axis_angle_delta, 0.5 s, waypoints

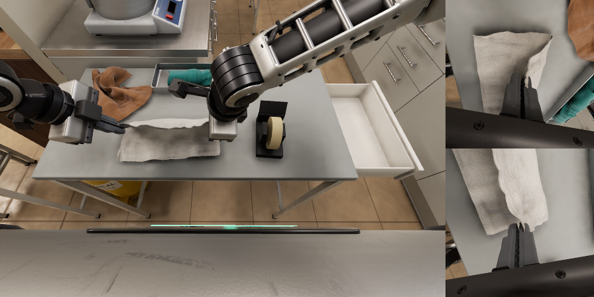R 362 20 881, 28 19 -94, 96 0 29, 2. L 355 251 881, 26 -34 -90, 96 0 28, 2. Base. Head 0 62. Camera 104 0 1252, 47 0 -88, 0 -100 0

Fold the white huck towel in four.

right position: -2.6 0.0 -3.1; rotation: -0.16 -0.99 -0.01 3.5; gripper: 0.5
left position: -2.8 0.0 -3.1; rotation: -0.19 -0.98 0.01 4.2; gripper: 0.0
head: 0.1 -0.1
